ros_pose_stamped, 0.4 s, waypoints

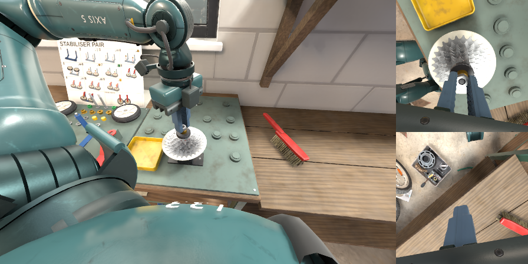R 361 -268 194, 0 0 -100, 0 100 0, 0. L 293 222 158, 0 0 -100, 100 -9 0, 16. Base. Head 33 45. Camera 97 45 392, 59 39 -71, 55 -84 0
right_pose: {position: {x: 0.3608, y: -0.2677, z: 0.1943}, orientation: {x: -0.002, y: 1.000, z: 0.000, w: 0.000}}
right_gripper: {position: 0.0000}
left_pose: {position: {x: 0.2925, y: 0.2217, z: 0.1576}, orientation: {x: -0.740, y: -0.673, z: 0.000, w: 0.000}}
left_gripper: {position: 0.0163}
base: {forward: 0.0000, left: 0.0000, turn_left: 0.000}
head: {pan: 0.580, tilt: 0.786}

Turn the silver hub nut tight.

right_pose: {position: {x: 0.3606, y: -0.2677, z: 0.1944}, orientation: {x: -0.002, y: 1.000, z: 0.000, w: 0.000}}
left_pose: {position: {x: 0.2916, y: 0.2211, z: 0.1576}, orientation: {x: -0.967, y: -0.253, z: -0.001, w: 0.000}}
left_gripper: {position: 0.0073}
base: {forward: -0.0001, left: 0.0000, turn_left: 0.000}
head: {pan: 0.577, tilt: 0.786}
